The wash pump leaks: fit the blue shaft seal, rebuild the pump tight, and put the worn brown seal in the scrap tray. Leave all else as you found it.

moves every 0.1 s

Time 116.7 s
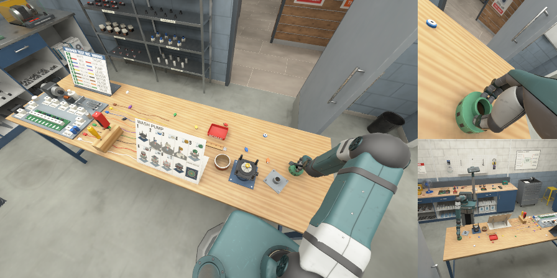C556 R633716346500600500560500580033t515519624i524567625m506568625e600581295 E535556

Rt500498500i500502500m500502500
Rt500496500i500504500m500504500
Rt500491499i500513499m500513499
Rt500479499i500525499m500525499
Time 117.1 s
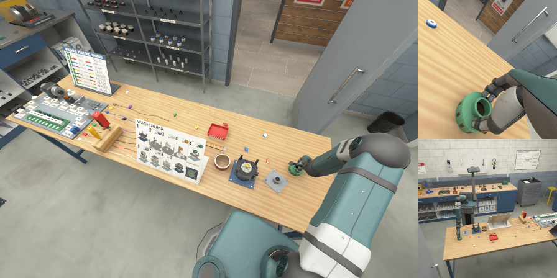C556 R633715346500600500560500580048t515513624i524576626m506576625e600581295 E535556

Rt501477500i500529500m500529500
hold
hold
Rt500498500m500502500
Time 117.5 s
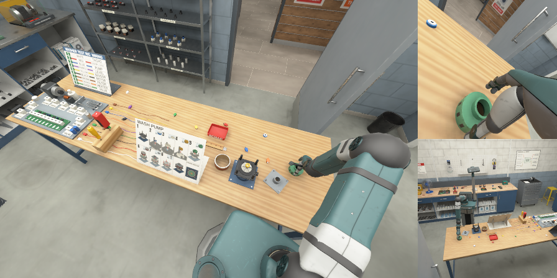C556 R633715346500600500560500580094t515492624i524602626m506601625e600581295 E535556

hold
Ri500499500
R500496500
R500489500
R497479500500499500500
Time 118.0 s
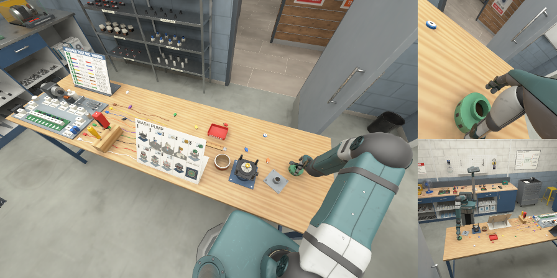C556 R633713346500600500560500580094t515492624i524601626m506601625e599579294 E535556

R492471500500498500500
R481470501500497500500
R467476501500494500500
R456481501499492500500
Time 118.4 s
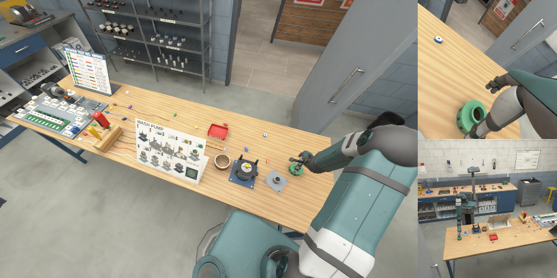C556 R625702346501600500556499583094t515492624i524601626m506601625e593568292 E535556

R450483501499491501500
R447484501500490501500
R446485501500490500500
R446485502500489501500
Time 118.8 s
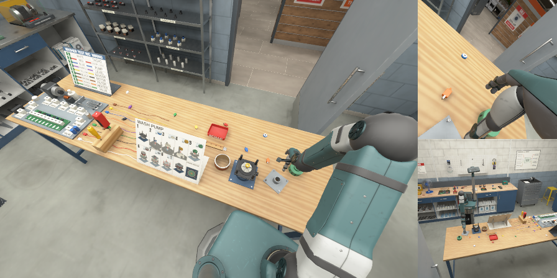C556 R604695346501600500543499590094t515492624i524601626m506601625e581560291 E535556

R445485502500489501500
R444485502500488501500
R444486502500488501500
R445488502499488501500
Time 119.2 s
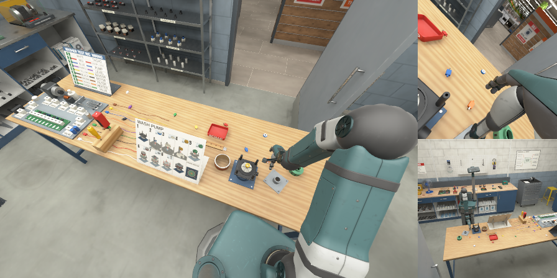C556 R582689346501600500527499596094t515492624i524601626m506601625e569553290 E535556

R446491502499488501500
R450494502500488500500
R457498501500490500500
R463501501500492501500
